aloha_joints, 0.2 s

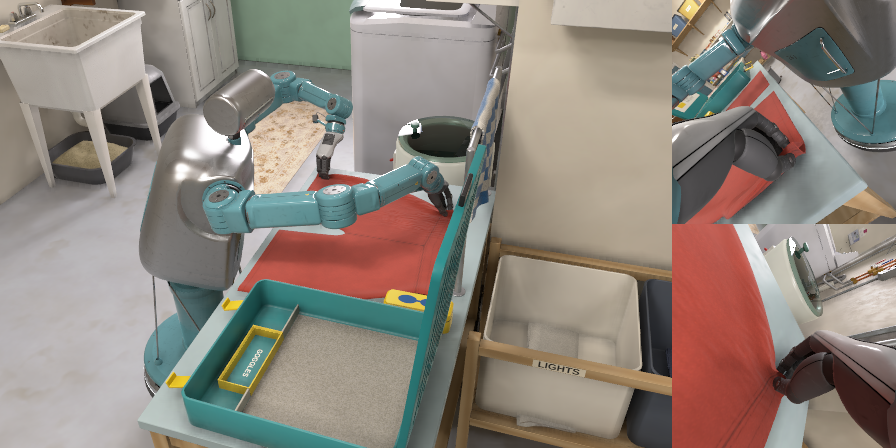R joints 124 24 -103 60 108 -47 -39, 778 -131 816, 31 -15 -94, 43 90 -1, 0, tips 16 44 121, 21 58 124, 4 58 123. L joints 121 56 -93 115 131 -70 -61, 453 150 814, -2 -5 -100, 42 90 -6, 0, tips 16 -43 121, 21 -57 124, 4 -57 123. Torso joints 68. Base. Camera 320 -1666 1893, 7 82 -57, 99 -11 -4
[2.118, 0.972, -1.617, 2.011, 2.283, -1.222, -1.069, 0.00, 0.016, -0.043, 0.121, 0.021, -0.057, 0.124, 0.004, -0.057, 0.123, 2.156, 0.415, -1.797, 1.041, 1.882, -0.817, -0.683, 0.00, 0.016, 0.044, 0.121, 0.021, 0.058, 0.124, 0.004, 0.058, 0.123, 0.068, 0.000, 0.000, 0.000]

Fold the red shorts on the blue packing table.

[2.120, 0.959, -1.620, 2.012, 2.276, -1.220, -1.053, 0.00, 0.019, -0.066, 0.109, 0.020, -0.039, 0.116, 0.004, -0.051, 0.121, 2.155, 0.419, -1.800, 1.041, 1.879, -0.825, -0.689, 0.00, 0.019, 0.066, 0.109, 0.020, 0.039, 0.116, 0.004, 0.050, 0.120, 0.068, 0.000, 0.000, 0.000]
